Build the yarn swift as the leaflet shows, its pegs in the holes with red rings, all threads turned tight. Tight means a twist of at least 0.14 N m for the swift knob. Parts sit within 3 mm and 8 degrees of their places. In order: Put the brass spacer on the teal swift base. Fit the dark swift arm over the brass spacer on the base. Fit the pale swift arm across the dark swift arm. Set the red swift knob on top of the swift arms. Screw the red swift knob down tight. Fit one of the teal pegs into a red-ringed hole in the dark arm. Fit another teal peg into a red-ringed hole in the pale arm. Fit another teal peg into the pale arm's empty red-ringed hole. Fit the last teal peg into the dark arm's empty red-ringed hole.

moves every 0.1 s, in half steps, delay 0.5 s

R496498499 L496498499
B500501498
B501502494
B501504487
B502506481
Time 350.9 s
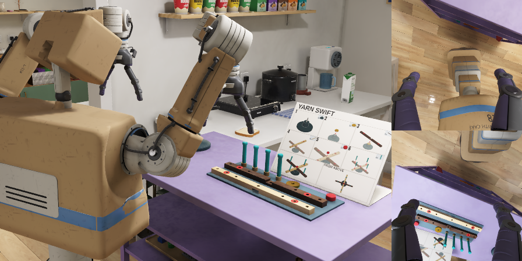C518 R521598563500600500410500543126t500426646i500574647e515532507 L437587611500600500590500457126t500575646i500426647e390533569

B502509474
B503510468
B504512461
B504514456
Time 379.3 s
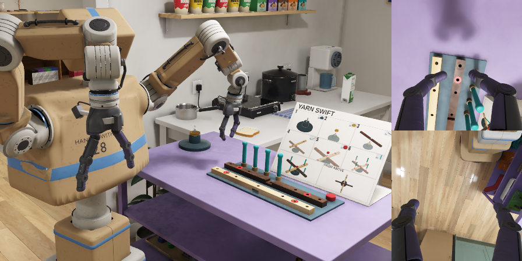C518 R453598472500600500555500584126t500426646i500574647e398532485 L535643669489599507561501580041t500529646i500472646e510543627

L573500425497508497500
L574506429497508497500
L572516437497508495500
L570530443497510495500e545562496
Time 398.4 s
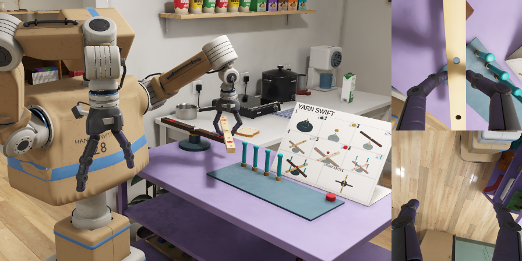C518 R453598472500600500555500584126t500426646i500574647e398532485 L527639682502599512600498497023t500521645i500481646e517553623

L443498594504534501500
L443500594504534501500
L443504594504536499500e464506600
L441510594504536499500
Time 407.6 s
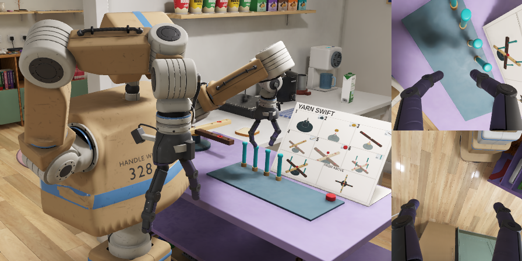C518 R490598433500600500554500584126t500426646i500574647e435532446 L561639645497600508595500530046t500531646i500469647e556554587

L501470490498490499500
L506446477498480499500
L516444457498474499500
L529460440497472497500
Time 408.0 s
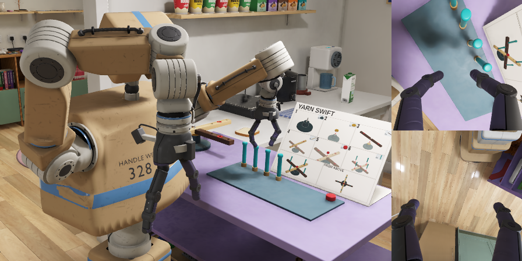C518 R490598433500600500554500584126t500426646i500574647e436532446 L561639645497600508595501530046t500531646i500469647e556554587

L545482429497470497500
L554502424496468499500
L562518428496468499500
L563528437497468497500
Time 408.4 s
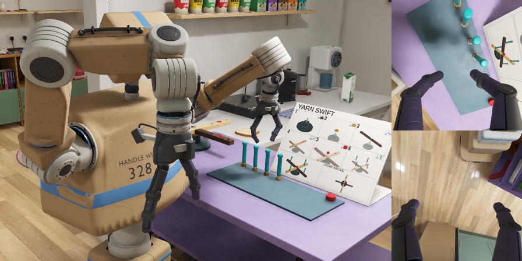C518 R490598433500600500554500584126t500426646i500574647e436532446 L564630638496600507590500544046t500531646i500469647e551549583

L567536444497468495500
L570540449497468495500
L574542456497468495500
L577546463497468495500
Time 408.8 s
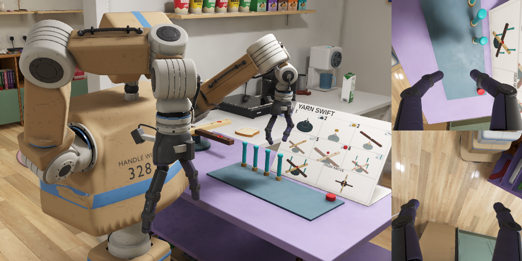C518 R490598433500600500554500584126t500426646i500574647e436532446 L575631624496600504579501561046t500531646i500469647e548549576

L578550472497468495500
L579552476497468495500
L575552485497470495500
L569552490497472495500
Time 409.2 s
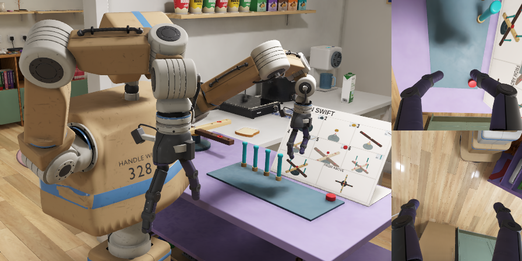C518 R490598433500600500554500584126t500426646i500574647e435532446 L590640613497600503563500578046t500531646i500469647e552554576

L552548498499476496500
L532538503499482496500
L513520504
hold
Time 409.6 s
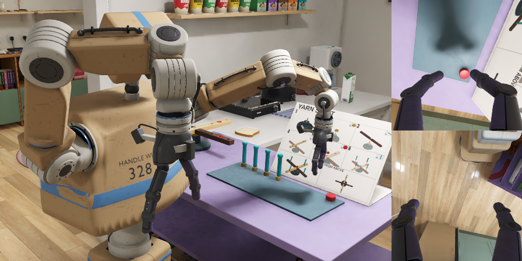C518 R490598433500600500554500584126t500426646i500574647e435532446 L609653607498600500542500591046t500531646i500469647e560562585

hold
hold
hold
hold
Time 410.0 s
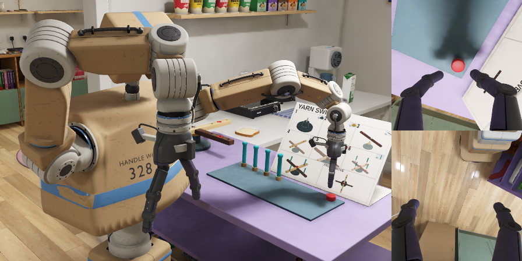C518 R490598433500600500554500584126t500426646i500574647e435532446 L616660607500600500532500595046t500531646i500469647e564570591

hold
L494498500
hold
L496496499
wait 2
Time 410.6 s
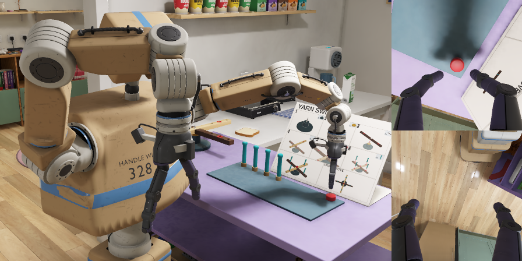C518 R490598433500600500554500584126t500426646i500574647e435532446 L616660607500600500532500595046t500531646i500469647e564570591

L501520498
L503544497502500501500
L502552499
L500546500
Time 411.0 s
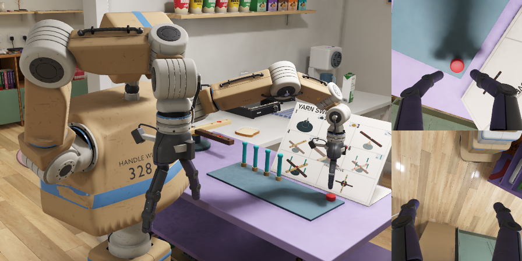C518 R490598433500600500554500584126t500426646i500574647e435532446 L615660607500600500532500595046t500531646i500469647e564570591

L498534499
L496522499
L496508499
hold
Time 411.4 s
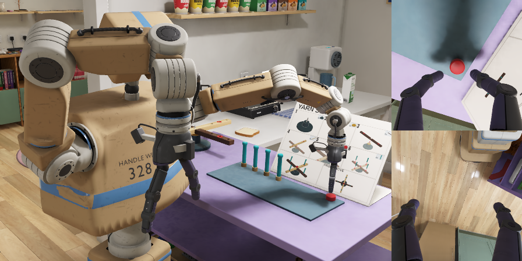C518 R490598433500600500554500584126t500426646i500574647e435532446 L616666607500600501532500595046t500531646i500469647e566575591

hold
Lt500489500i500511500
Lt500495499i500507499
Lt500496500i500504500
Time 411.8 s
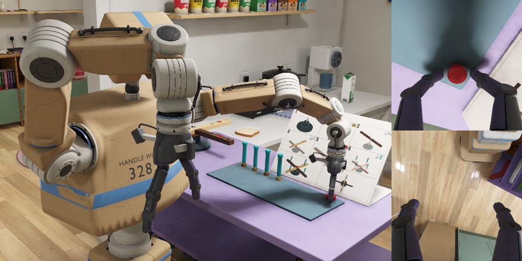C518 R490598433500600500554500584126t500426646i500574647e435532446 L617674607500600501532500595046t500531646i500469647e566579591

Lt500498500i500502500
Lt500492498i500510497
Lt500486496i500519494
Lt500483494i500524491
hold
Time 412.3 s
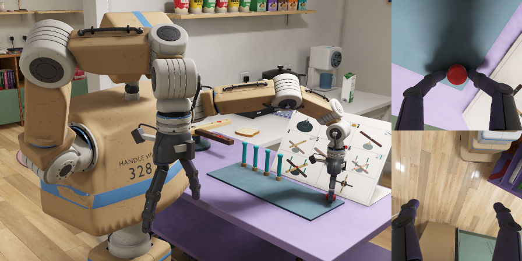C518 R490598433500600500554500584126t500426646i500574647e435532446 L617673607500600501532499595034t500526646i500475646e566579591

L496490499t500484494i500524491
L496478499
L496466499
L496460499
L496458499
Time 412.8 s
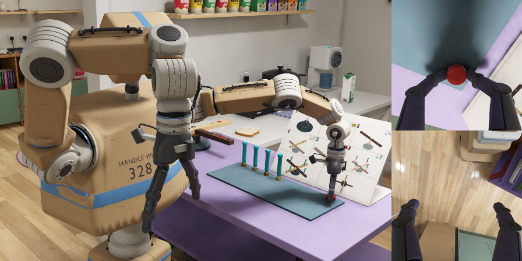C518 R490598433500600500554500584126t500426646i500574647e435532446 L617673607500600501532499595028t500522646i500478646e566579591

L496460501
L498468501
hold
L496494499
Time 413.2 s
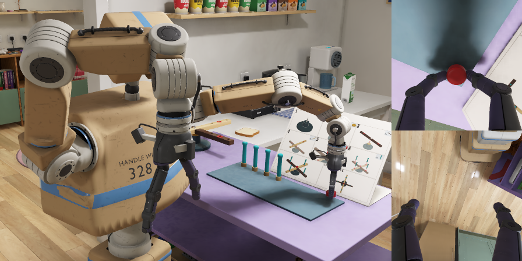C518 R490598433500600500554500584126t500426646i500574647e435532446 L617667607500600501532499595028t500522645i500478646e565575591

L496496499
hold
hold
L491468516500488500500
